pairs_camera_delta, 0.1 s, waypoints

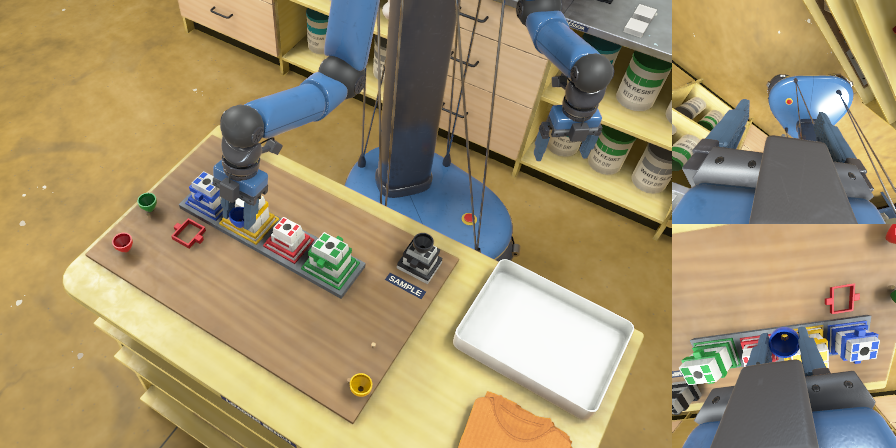R -192 -16 1319, -12 69 71, -86 -43 27, 40. L 502 -160 1472, 1 60 80, -100 6 -4, 94. Base. Camera 1188, 0 -60 -80

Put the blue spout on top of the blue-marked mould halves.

R: position x=-51 y=-48 z=+28 rotation rx=+0.5 ry=+3.2 rz=-1.5 grip=-5 | L: position x=+0 y=+0 z=-1 rotation rx=+0.1 ry=-0.3 rz=-0.2 | base forward=+0 left=+0 turn_left=+0.0
